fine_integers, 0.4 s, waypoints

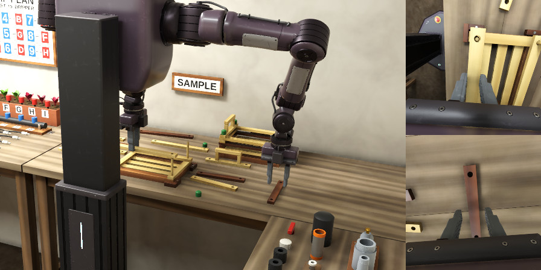R 295 -440 842, 0 0 -100, 1 -100 0, 41. L 213 40 910, 0 0 -100, 100 1 0, 21. Base. Camera -1244 -744 1535, 89 33 -33, 36 -93 4
29489,-43954,84213,-31401,-201,31,4078,21259,3956,91026,22079,22342,89,2078,0,0,0

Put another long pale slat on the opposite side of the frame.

29470,-43924,82251,-31403,-202,35,4078,21188,3982,85422,22060,22352,70,78,-18,8,-1
